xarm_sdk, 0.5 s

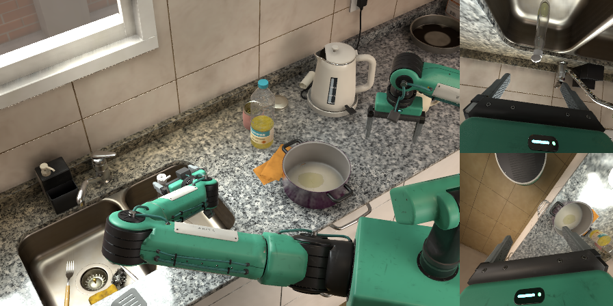R 491 91 1256, 0 0 -100, 0 100 0, 108. L 430 682 1031, 61 62 -49, -71 70 1, 109. Camera -682 247 2372, 67 16 -72, 21 -98 -2
right.set_servo_cartesian([491.4, 91.4, 1256.3, -179.8, 0.1, -179.7])
right.set_gripper_position(835)
left.set_servo_cartesian([430.2, 681.6, 1031.4, 179.2, 60.4, -135.1])
left.set_gripper_position(841)

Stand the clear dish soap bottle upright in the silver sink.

finish()
